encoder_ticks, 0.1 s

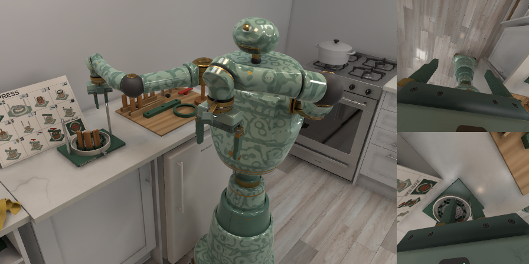R joints 92 21 88 84 56 114 -19, 283 -666 159, 1 0 -100, -84 55 0, 32. L joints 130 23 -107 73 163 -121 89, 505 145 379, 0 0 -100, 0 -100 0, 110. Torso joints 396. Base. Camera 1154 562 894, -68 -51 -52, -61 79 2
3094,2287,3048,3006,2681,3342,1826,32,3528,2310,834,2884,3904,670,3065,110,396,0,0,2048

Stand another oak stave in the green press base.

3084,2326,3047,3035,2682,3351,1859,32,3528,2310,834,2884,3904,670,3066,110,396,0,0,2048
